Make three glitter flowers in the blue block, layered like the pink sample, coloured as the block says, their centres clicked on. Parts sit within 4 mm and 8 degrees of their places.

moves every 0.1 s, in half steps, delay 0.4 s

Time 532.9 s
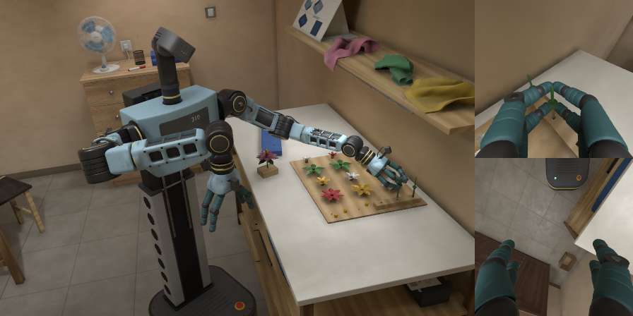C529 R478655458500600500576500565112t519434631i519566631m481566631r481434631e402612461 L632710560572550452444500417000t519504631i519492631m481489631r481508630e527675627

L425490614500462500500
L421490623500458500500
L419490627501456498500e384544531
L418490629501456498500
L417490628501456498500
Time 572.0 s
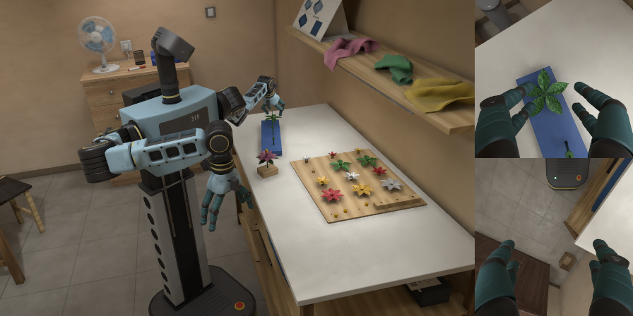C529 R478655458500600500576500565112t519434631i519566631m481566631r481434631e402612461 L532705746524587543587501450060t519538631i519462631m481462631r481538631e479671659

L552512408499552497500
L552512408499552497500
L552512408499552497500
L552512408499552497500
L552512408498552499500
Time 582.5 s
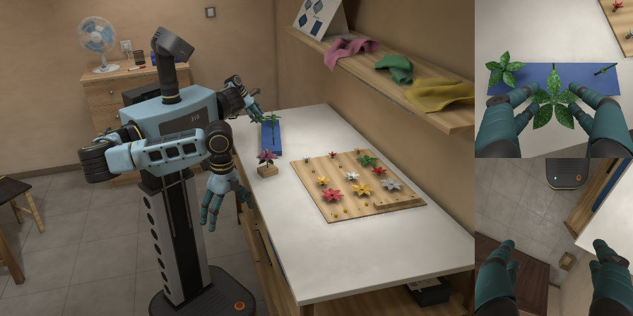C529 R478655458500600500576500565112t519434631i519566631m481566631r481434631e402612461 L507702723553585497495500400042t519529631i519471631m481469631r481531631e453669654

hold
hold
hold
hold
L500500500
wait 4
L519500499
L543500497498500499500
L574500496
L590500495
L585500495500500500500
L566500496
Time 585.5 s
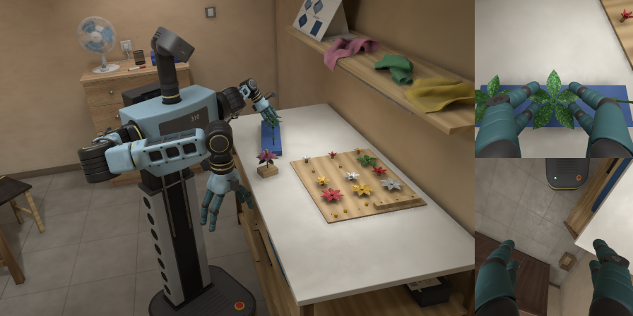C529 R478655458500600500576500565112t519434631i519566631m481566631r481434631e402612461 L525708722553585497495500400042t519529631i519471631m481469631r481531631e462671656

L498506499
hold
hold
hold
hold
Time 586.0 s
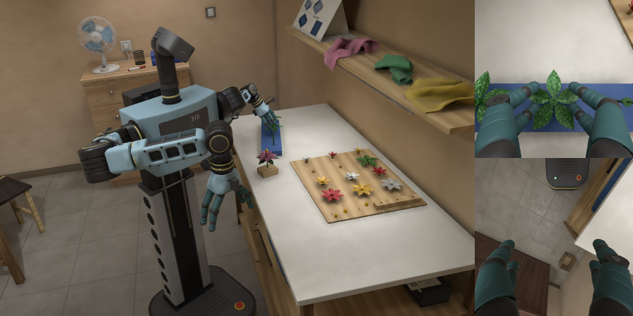C529 R478655458500600500576500565112t519434631i519566631m481566631r481434631e402612461 L525714722553585497495500400042t519529631i519471631m481469631r481531631e463673655

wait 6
L498496499t500501500i500499500m500501500r500500499
L498492499t500505500i500495500m500497500r500503499
L498486499t500507500i500492500m500494500r500506500
L506472494t500506500m500494500
L518458485
L544450463500496500500
L570454441500494500500t500503500i500497500m500497500r500503500
L592470423500494500500
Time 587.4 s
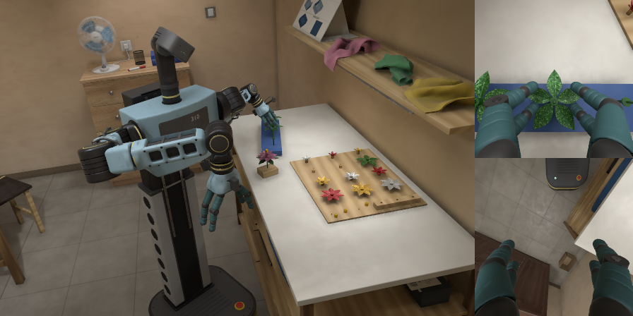C529 R478655458500600500576500565112t519434631i519566631m481566631r481434631e402612461 L526714722553585497495500400049t519533631i519468631m481467631r481533631e463673655

L604488414500494500500
L609504412500494500500
L610510410499492497500
L610512411499492497500
L608512410499492497500
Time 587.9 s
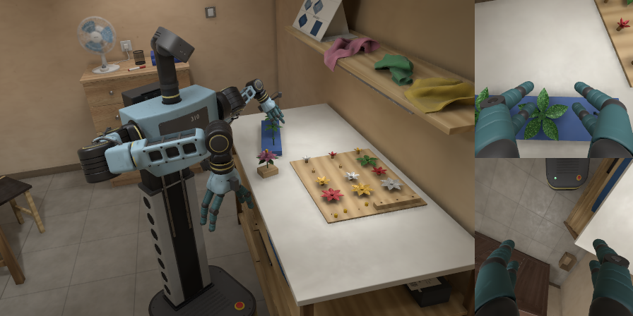C529 R478655458500600500576500565112t519434631i519566631m481566631r481434631e402612461 L535706714553585499497500400060t519538631i519462631m481462631r481538631e463675654

L608514410498492499500
L608514410498494499500
L610514411498494499500
L610514411501494498500
L608514410501492498500
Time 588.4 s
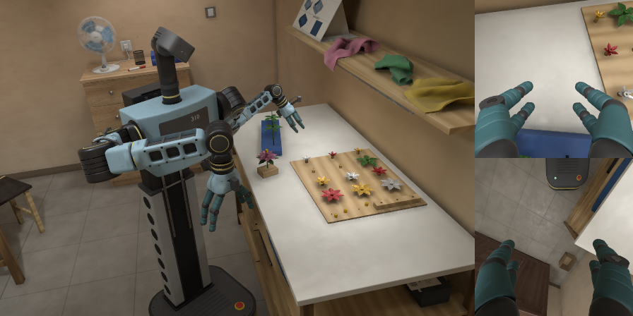C529 R478655458500600500576500565112t519434631i519566631m481566631r481434631e402612461 L559708695553585502503500400061t519539631i519462631m481461631r481539631e472682649

L608514410501492498500
L607512411501492498500
L607512411500492500500
L607512411498492499500
L608512410498492499500
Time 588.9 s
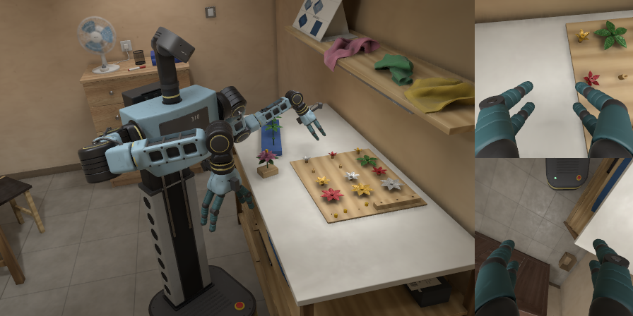C529 R478655458500600500576500565112t519434631i519566631m481566631r481434631e402612461 L579711679552585504507500400061t519539631i519462631m481461631r481539631e482684647

L608514410499494497500
L607512411501494498500e592478467
L605512412501494498500e591472464
L599512418501494498500
L579508432498494499500
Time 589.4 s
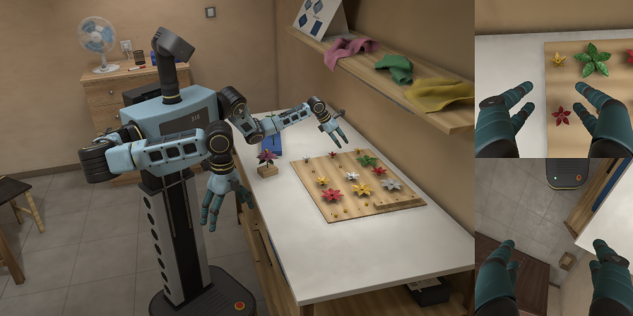C529 R478655458500600500576500565112t519434631i519566631m481566631r481434631e402612461 L601714662552585507513500401061t519539631i519462631m481461631r481539631e499685642

L559504453
L532500472499498497500
hold
L502500497
L498500499500500500500
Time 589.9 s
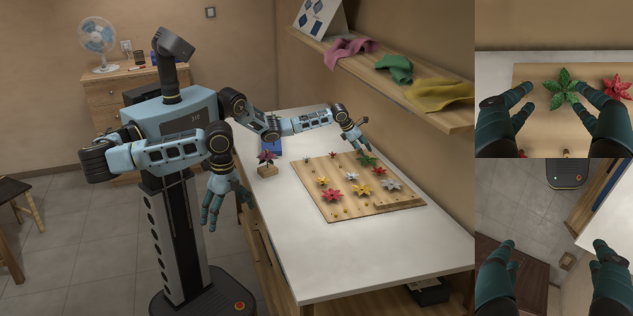C529 R478655458500600500576500565112t519434631i519566631m481566631r481434631e402612460 L623718644551585510518500402061t519539631i519462631m481461631r481539631e519679633

hold
hold
L497498501
hold
hold
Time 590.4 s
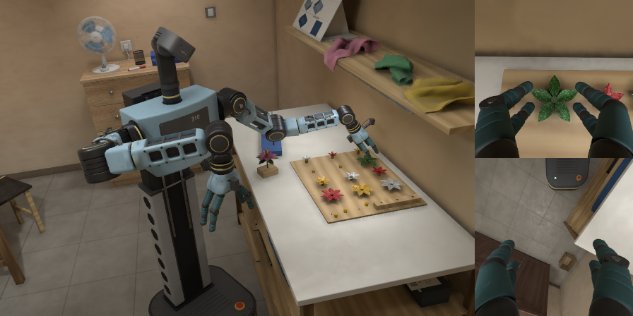C529 R478655458500600500576500565112t519434631i519566631m481566631r481434631e402612460 L626718642552585510519500402061t519539631i519462631m481461631r481539631e521678632

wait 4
L496498500
hold
hold
hold
L497514498
L497532498
L497546498
L498546499
L498534499
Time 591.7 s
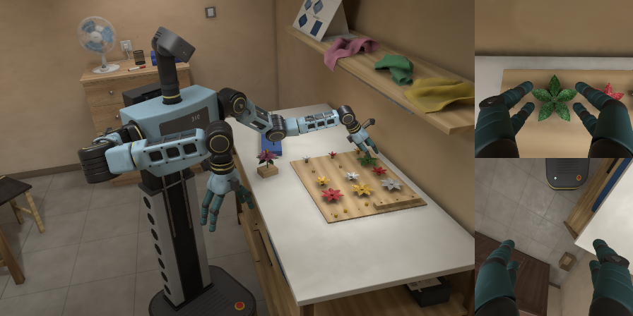C529 R478655458500600500576500565112t519434631i519566631m481566631r481434631e402612460 L626718642552585510519500402061t519539631i519462631m481461631r481539631e521678632

L498522499t500494500i500506500m500506500r500494500
L496512500t500488500i500512500m500512500r500488500
Lt500488500i500512500m500512500r500488500
Lt500498500i500504500m500504500r500496500
L497500501t500501500i500502500m500502500r500498500
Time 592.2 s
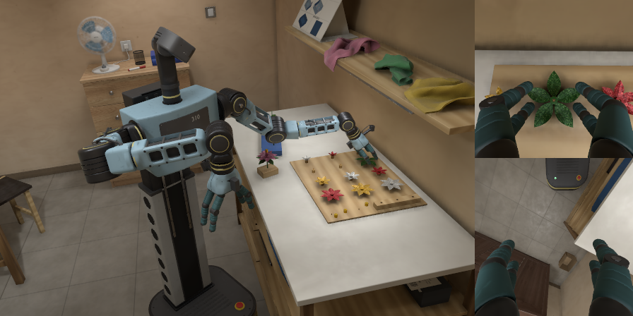C529 R478655458500600500576500565112t519434631i519566631m481566631r481434631e402612460 L626726641552585510519500402061t519539631i519462631m481461631r481539631e521679631

Lt500501500r500498499
hold
hold
hold
hold
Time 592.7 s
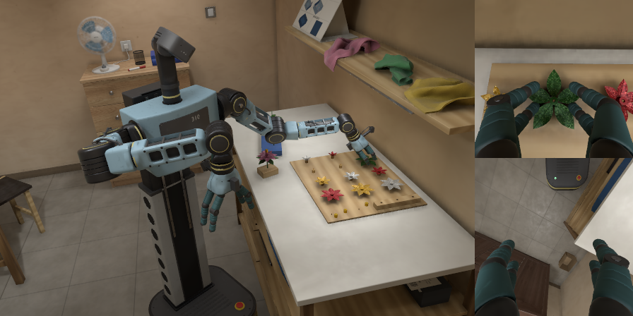C529 R478655458500600500576500565112t519434631i519566631m481566631r481434631e402612460 L626727641552585510519500402042t519530631i519472631m481469631r481531631e521679630

L496496500
L496488500
L496480500
L497470501m500503499
L497468501
L496474500
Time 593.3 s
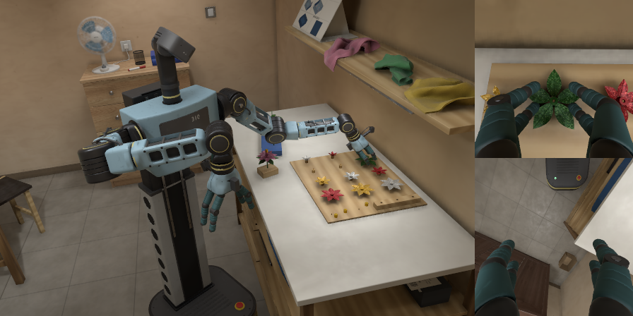C529 R478655458500600500576500565112t519434631i519566631m481566631r481434631e402612460 L626727641552585510519500402041t519529631i519472631m481469631r481531631e521679630

hold
Lm500502500
hold
hold
hold
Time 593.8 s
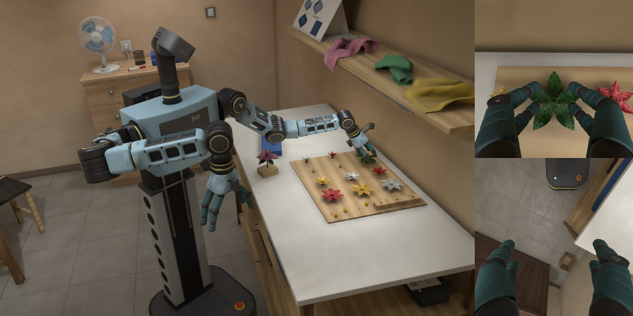C529 R478655458500600500576500565112t519434631i519566631m481566631r481434631e402612460 L626723641552585510519500402041t519529631i519472631m481470631r481531631e520679631

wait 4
Le504508484
L495496502e503514474
L477492508e486524480
L451486518499502497500
L414480534499504497500
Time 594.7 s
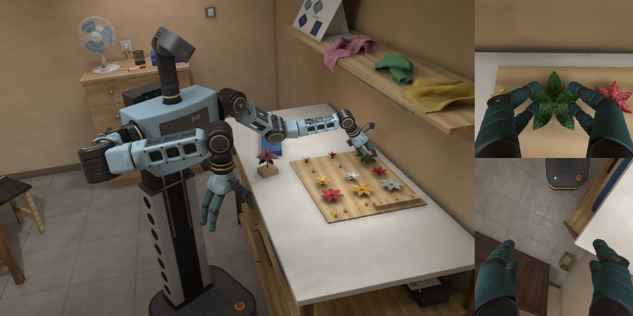C529 R478655458500600500576500565112t519434631i519566631m481566631r481434631e402612460 L626723641552585510519500402041t519529631i519472631m481469631r481531631e520679631

L386472548499506497500
L366466558501508498500
L360464561503508499500
L357464562503508499500
L357464562e384516527
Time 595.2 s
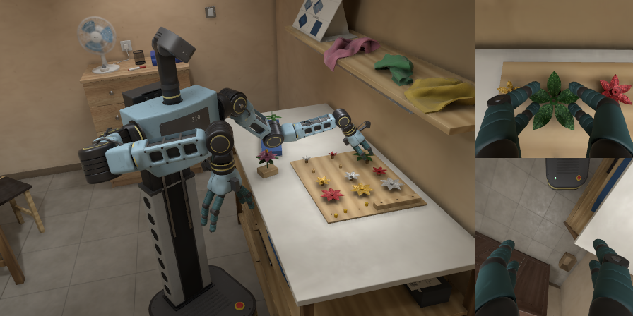C529 R478655458500600500576500565112t519434631i519566631m481566631r481434631e402612460 L620721643553585509518499402041t519529631i519472631m481469631r481531631e515684630

L358464560500508500500
L357464562500508500500
L356464559500508500500
L356464561501508498500
L356466559500508500500
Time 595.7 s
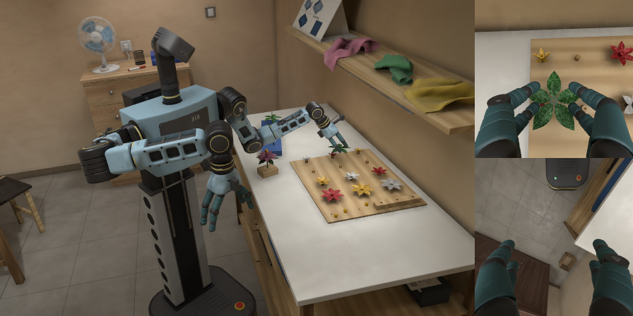C529 R478655458500600500576500565112t519434631i519566631m481566631r481434631e402612461 L591714656555583507513500401041t519529631i519472631m481469631r481531631e488692636

L356466559500508500500
L356464559500508500500
L356464559501508498500
L358464560501508498500
L358466560499508497500
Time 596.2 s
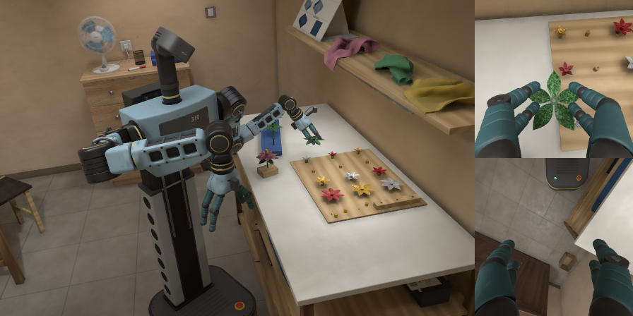C529 R478655458500600500576500565112t519434631i519566631m481566631r481434631e402612461 L566708666556583504508500400041t519529631i519472631m481469631r481531631e470692636

L356474559498510499500
L356486561498510499500
L356500559500508500500
L361508559501508498500e460486477
L383512549501506498500e484500480
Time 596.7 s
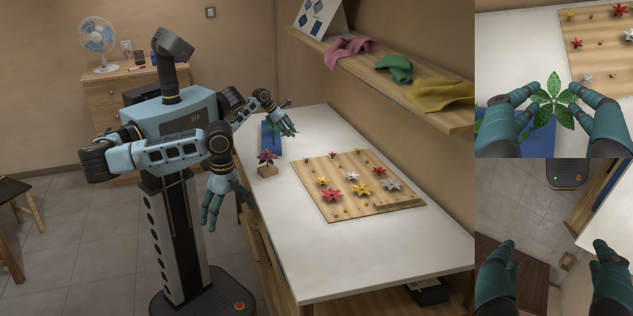C529 R478655458500600500576500565112t519434631i519566631m481566631r481434631e402612461 L536701679557582501502500400041t519529631i519472631m481469631r481531631e450687633

L412512538e496506486
L447508521e501504494
hold
hold
hold
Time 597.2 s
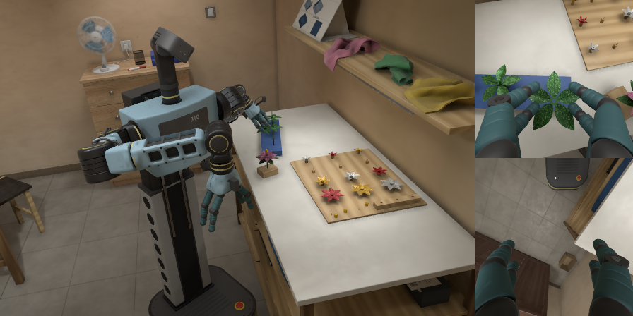C529 R478655458500600500576500565112t519434631i519566631m481566631r481434631e402612461 L512700689558581498497500400041t519529631i519472631m481469631r481531631e442684630

hold
L499500502
L499500502500502500500
hold
hold
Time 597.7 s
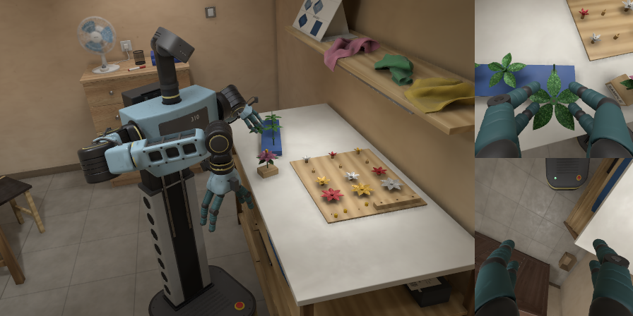C529 R478655458500600500576500565112t519434631i519566631m481566631r481434631e402612461 L505701691558581498496500400041t519529631i519472631m481469631r481531631e442684629

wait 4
L500502500
hold
hold
L499500502
hold
hold
hold
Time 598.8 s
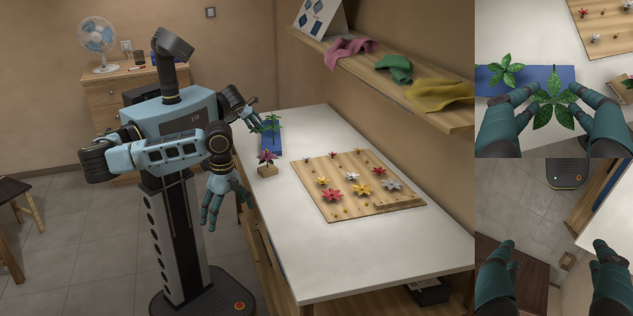C529 R478655458500600500576500565112t519434631i519566631m481566631r481434631e402612461 L505702691558581497495500400041t519529631i519472631m481469631r481531631e442684629

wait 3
L521500500
L545500498
L575500497
L592502496
L584502497
L565502498
L539500499
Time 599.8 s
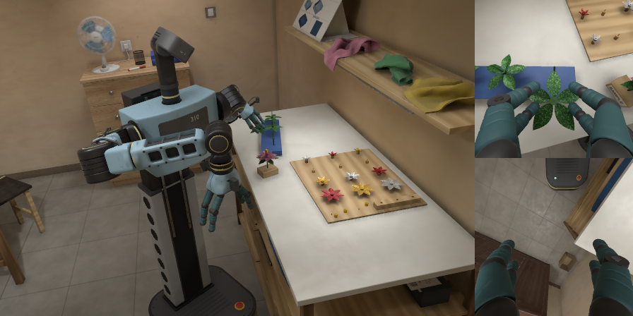C529 R478655458500600500576500565112t519434631i519566631m481566631r481434631e402612461 L508702691558581497495500400041t519529631i519472631m481469631r481531631e443684630

L519502499
L505504498
L498506499
L497508501
L497510501
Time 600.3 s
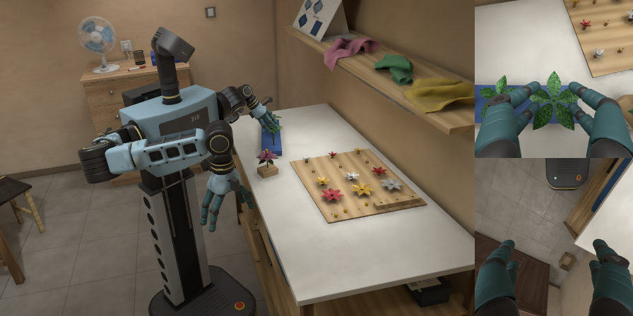C529 R478655458500600500576500565112t519434631i519566631m481566631r481434631e402612461 L523702691558582497495500400041t519529631i519472631m481469631r481531631e450686635

L499512502
L497518501
L497526501
L497534501
L500540500
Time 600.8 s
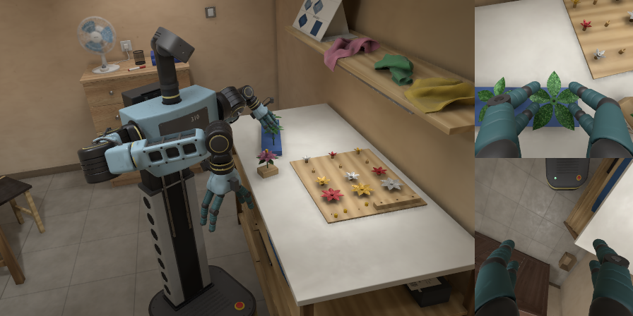C529 R478655458500600500576500565112t519434631i519566631m481566631r481434631e402612461 L524703691558581497495500400041t519529631i519472631m481469631r481531631e450686634

L500542500
L498536499
L497528501
hold
hold
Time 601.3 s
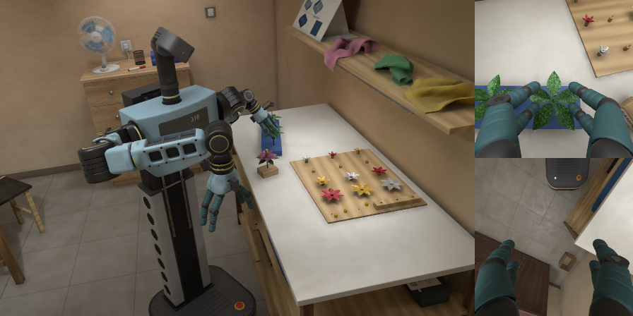C529 R478655458500600500576500565112t519434631i519566631m481566631r481434631e402612461 L524709691558581497495500400041t519529631i519472631m481469631r481531631e450687633

hold
hold
hold
hold
hold
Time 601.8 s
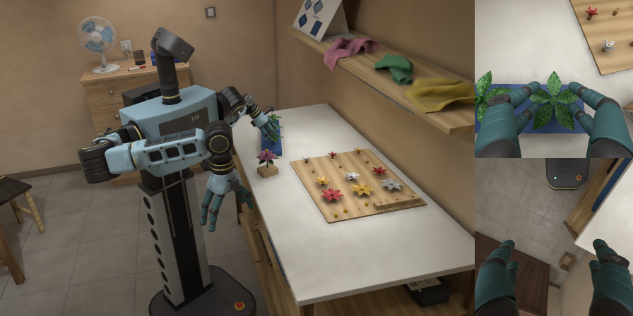C529 R478655458500600500576500565112t519434631i519566631m481566631r481434631e402612461 L524714691558581497495500400041t519529631i519472631m481469631r481531631e451688631

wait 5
Lt500501500i500499500m500502500
L499498502t500504500i500496500m500498500r500502500
L499494502t500507500i500492500m500495500r500505500
L500486500t500507500i500492500m500494500r500506500
L507468492498498499500i500494500m500495500
L517450482
L544444458498496499500
L572450433499496497500t500505500i500494500m500494500r500506500
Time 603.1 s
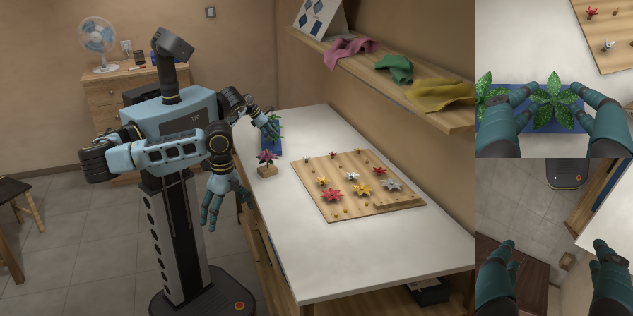C529 R478655458500600500576500565112t519434631i519566631m481566631r481434631e402612461 L524714691558581497495500400050t519534631i519468631m481467631r481533631e451688631

L596470412499496497500t500508500i500491500m500492500r500508500
L608488402500494496500e546532475
L611504397500494496500e552534469
L611510397500494496500m500498500r500502500
L612512395500494496500
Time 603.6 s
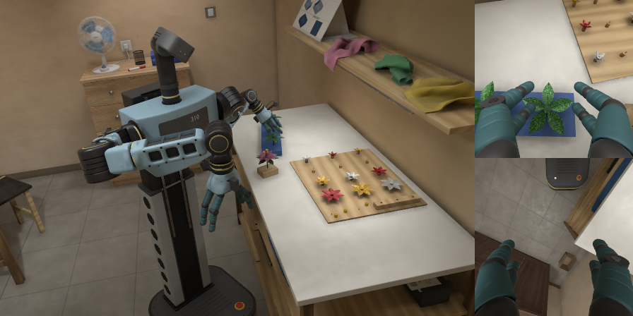C529 R478655458500600500576500565112t519434631i519566631m481566631r481434631e402612461 L531705684558581498497500400062t519540631i519461631m481461631r481539631e453689631

L612512398500494496500
L611514397499494497500
L611512397499494497500
L611514397500494496500
L611514397500494496500
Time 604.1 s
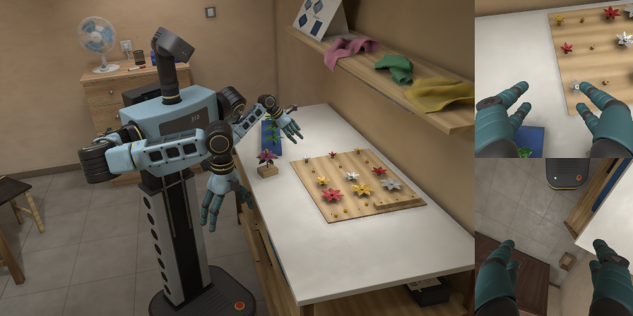C529 R478655458500600500576500565112t519434631i519566631m481566631r481434631e402612461 L553706664560580501502500400074t519545631i519455631m481456631r481544631e464696626

L612514395498494495500
L612514395498494495500
L612514395500494496500
L612514395500494496500e584498460
L612514395500494496500e587492460
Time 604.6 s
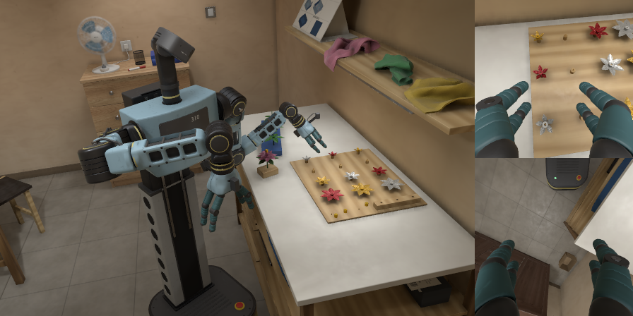C529 R478655458500600500576500565112t519434631i519566631m481566631r481434631e402612461 L576709644561579504506500400074t519545631i519455631m481455631r481545631e478700619

L611514397500494496500
L609514396500494496500
L609514396500494496500
L610514394500494496500
L609514396
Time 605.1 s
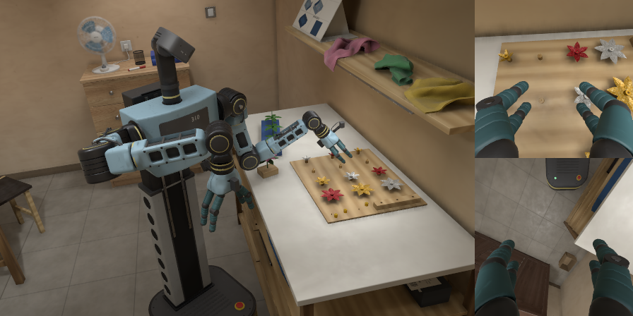C529 R478655458500600500576500565112t519434631i519566631m481566631r481434631e402612461 L596712625563578506510500401074t519545631i519455631m481455631r481545631e492700613

L608514398499494497500e592448446
L603512402
L585510419500496496500
L561508440
L534504464
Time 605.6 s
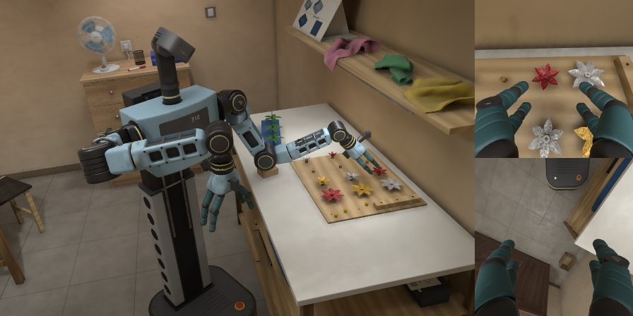C529 R478655458500600500576500565112t519434631i519566631m481566631r481434631e402612461 L618715605564576509515500401074t519545631i519455631m481455631r481545631e510695602

L514502483
hold
hold
hold
hold
